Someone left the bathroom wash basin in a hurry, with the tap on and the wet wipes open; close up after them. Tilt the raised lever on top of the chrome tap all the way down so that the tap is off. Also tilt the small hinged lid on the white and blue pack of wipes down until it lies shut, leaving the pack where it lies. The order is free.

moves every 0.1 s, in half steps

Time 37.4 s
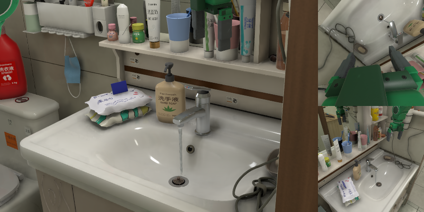C524 R529572503502600507453495588094e474495458

R500500500500500500460
R498506506502512500460
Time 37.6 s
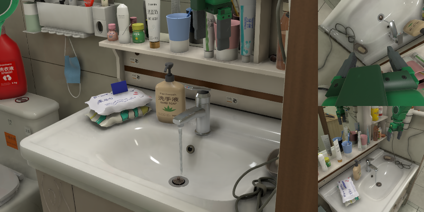C524 R529573503503600508454494589078e474495458

R493512516502530500460
R489518525504548500460
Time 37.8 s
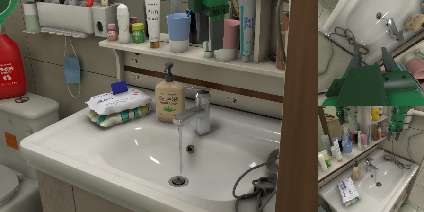C524 R528574505503600508467493594049e473495459

R488522531506560500460
R490520534508562500460
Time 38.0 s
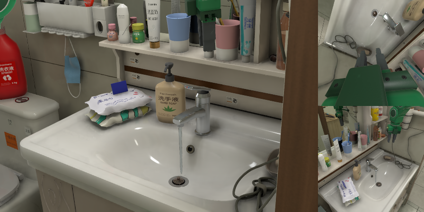C524 R527577509506599509490491599021e472496461

R488522533510564502472
R486524533510564502500
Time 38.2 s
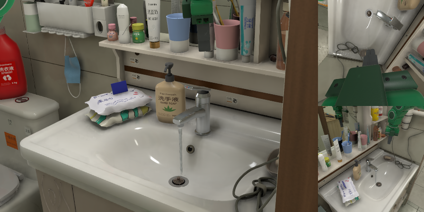C524 R525580512507599511515488598000e471496462

R488522533510564502500
R488522533510564502500
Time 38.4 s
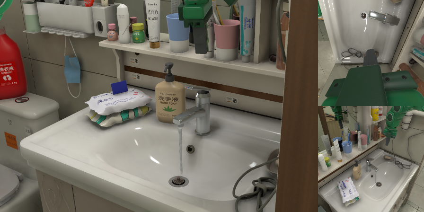C524 R524582516509599513538485591000e470497464

R490524534512564503500
R488524533512564503500
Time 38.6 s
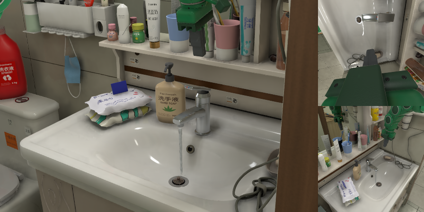C524 R523585520511598514559482579000e468497467

R488524533512564505500
R490522534514564505500
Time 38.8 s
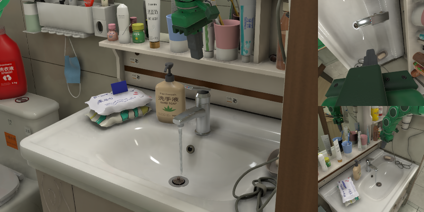C524 R522588524513598516577480561000e467498470

R490524534514564505500
R492524534516564507500
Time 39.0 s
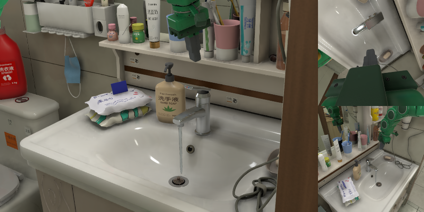C524 R521590528516597517589479539000e465499473

R490526534516562507500
R490526534516562507500
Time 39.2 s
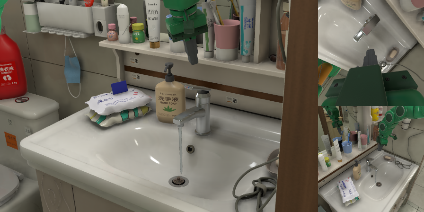C524 R520593531517597519597480516000e464500476

R494524534516562507500
R496524532516562509500
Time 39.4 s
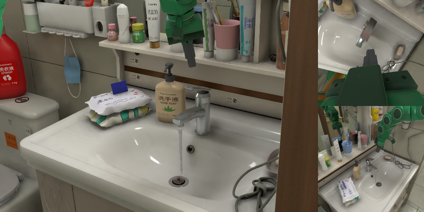C524 R519596535519596520598482491000e462502479

R496524534518562509500
R498524536520562507500
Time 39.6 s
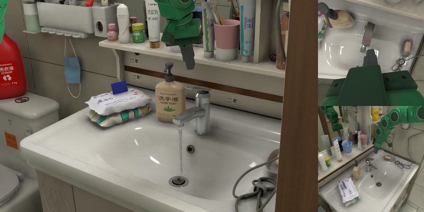C524 R519598538520596521595486473000e461504483

R500524532520562509500
R505522528518556509500
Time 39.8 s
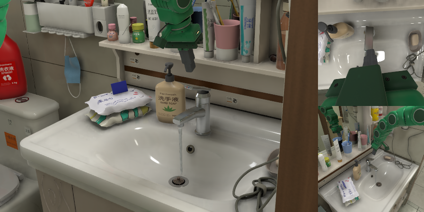C524 R519602542522595523584493446000e460506486

R509520524518548507500
R507514516512534505500
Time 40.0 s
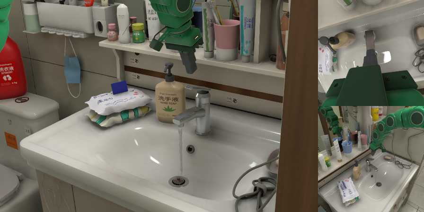C524 R520604545524594525574498433000e460508488

hold
hold
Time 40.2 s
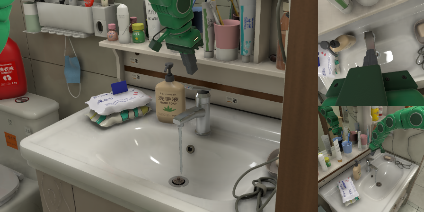C524 R520604545525594524572499430000e460509489

hold
R500500500
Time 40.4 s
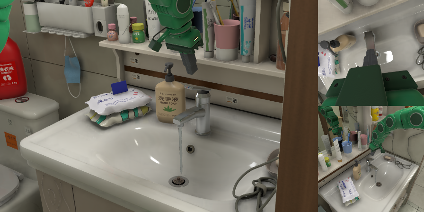C524 R520604545525594525572499430000e460509489

R502504502
R506516506
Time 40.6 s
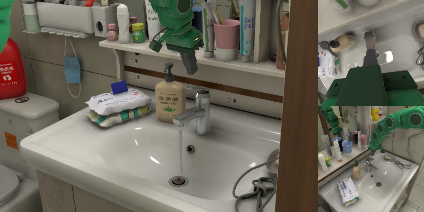C524 R521605546525594525572499430000e460509489

R507530510
R507540510
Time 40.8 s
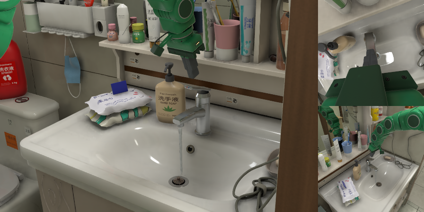C524 R522609547524594524572499430000e462511491

R508544508
R502538502
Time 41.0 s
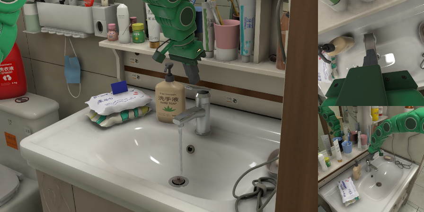C524 R522614547524594524572499430000e463515493

R496528496
R492522492
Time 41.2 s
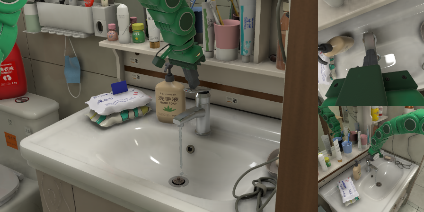C524 R522617547525594525572499431000e464516493

R492524492
R494522494
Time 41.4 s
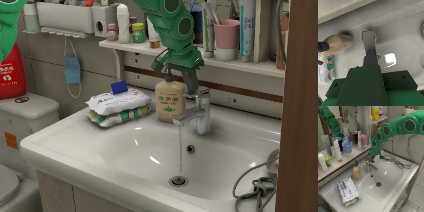C524 R521619546524594524572499431000e464517493

R498516498
R500510498
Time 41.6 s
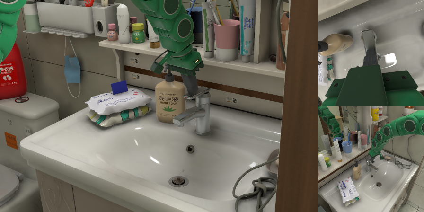C524 R521620546525594525572499431000e464517493

hold
hold
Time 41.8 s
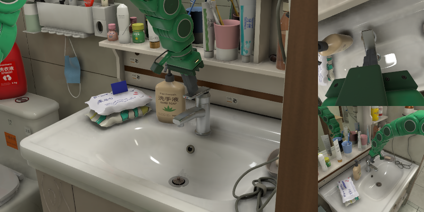C524 R521620546525594525572499431000e464517493

hold
R498496500
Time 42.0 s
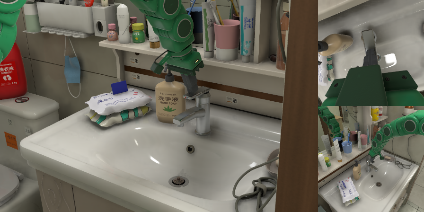C524 R521620546525594525572499431000e464517493

R496480500
R490462503
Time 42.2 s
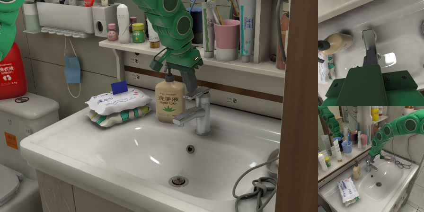C524 R520617546525594525572499430000e463516493

R476454505
R447460511500496500500
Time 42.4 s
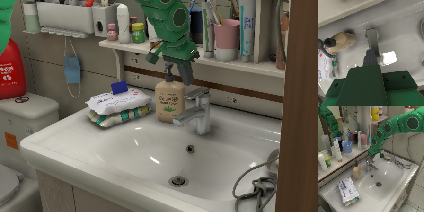C524 R516612547525594525572499431000e460513492

R423472520500492502500
R410480532502492502500
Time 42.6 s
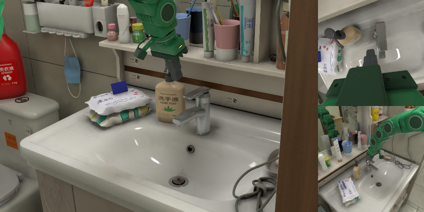C524 R507609549524594526574500433000e453510492

R408486539502492502500
R412492548500490502500
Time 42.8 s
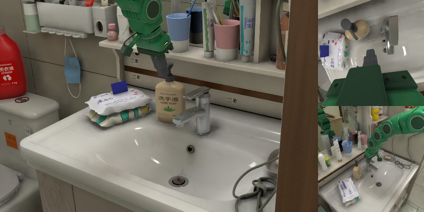C524 R497608554523593528576501435000e446508494

R415496558500490502500
R419500564500490504500e446508541
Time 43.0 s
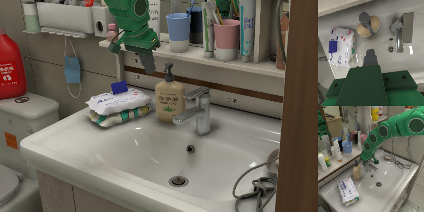C524 R488607561521593528579501438000e440508497

R425502568500490504500e454512544
R430506573502490502500
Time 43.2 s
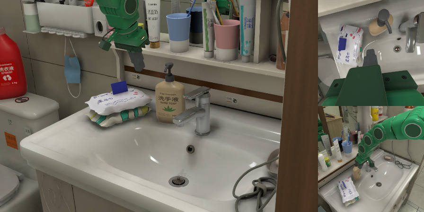C524 R482608566520594529580501440000e434509502

R434508577502490502500
R440510581502490502500
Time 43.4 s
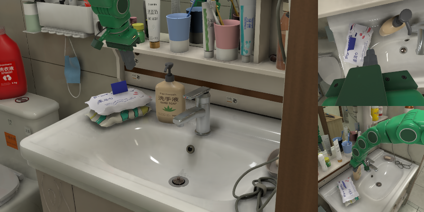C524 R474609575518594529582502443000e430511507

R444512585504490502500
R450518586504490502500
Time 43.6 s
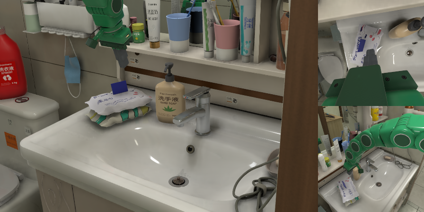C524 R468610584517594531584503446000e427514513

R452524588504490502500
R460532578504492502500
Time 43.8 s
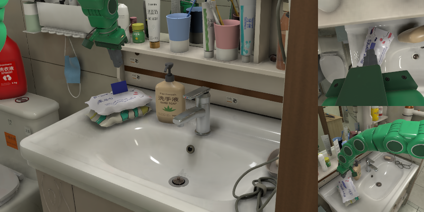C524 R461613596515594532587503450000e426519519

R469536569504494500500
R482536545502496500500
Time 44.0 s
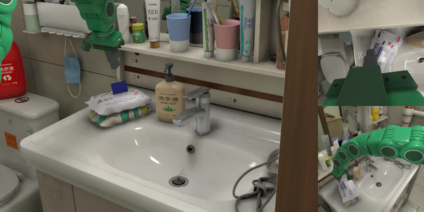C524 R459617601514594532587504451000e425524524

R491528524
R500516510
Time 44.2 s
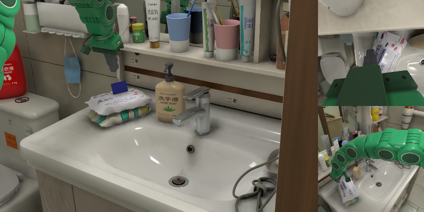C524 R458620604514594532588504452000e425527526

hold
hold
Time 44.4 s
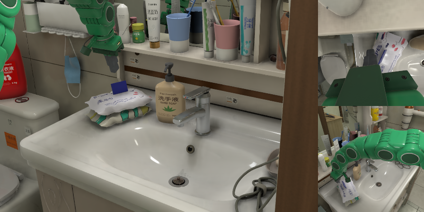C524 R458621604514593533588504452000e426527526

R500500500
R500502500
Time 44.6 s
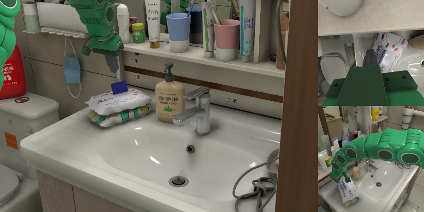C524 R458621604514593533588504452000e426527526

R498514500
R498528498
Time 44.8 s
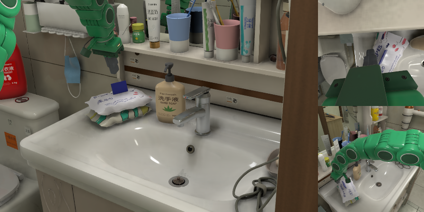C524 R458623604514593533588504452000e426528527

R500540496500502502500
R502542494
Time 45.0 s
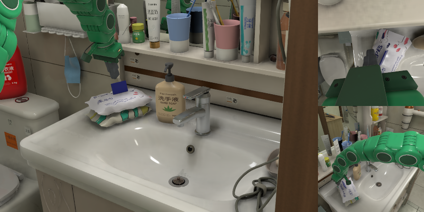C524 R458628604513594533587505451000e426530528

R507532486
R511516477
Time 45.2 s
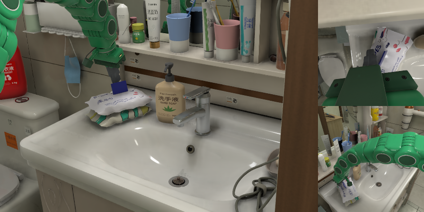C524 R459631602513593533587505451000e427532528

R515504471
R515498471
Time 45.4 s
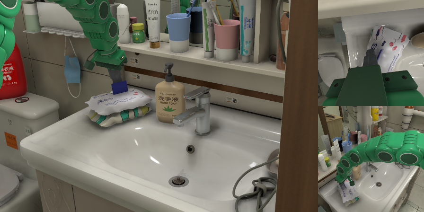C524 R461631599513593533587505451000e428531526

R517498471
R517502471
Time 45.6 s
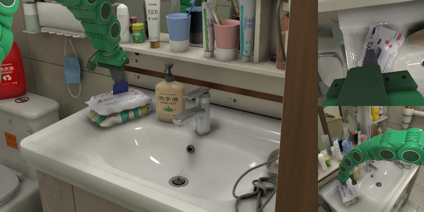C524 R462631596513593533587505451000e429529524

R515508473
R513512477
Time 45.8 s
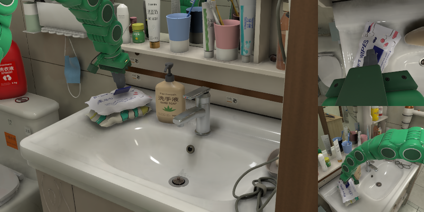C524 R464632593513593533587505451000e430529523

R511514481
R509514484
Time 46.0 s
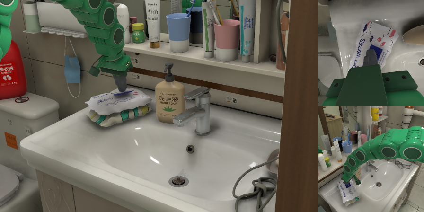C524 R465634591513593533587505451000e431529522

R507514488
R504512492
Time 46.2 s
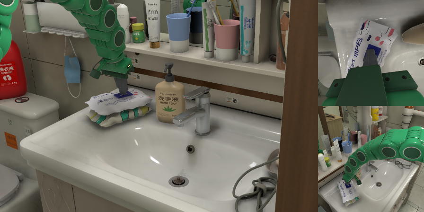C524 R466635590513593533587505451000e432530522

hold
R500502498
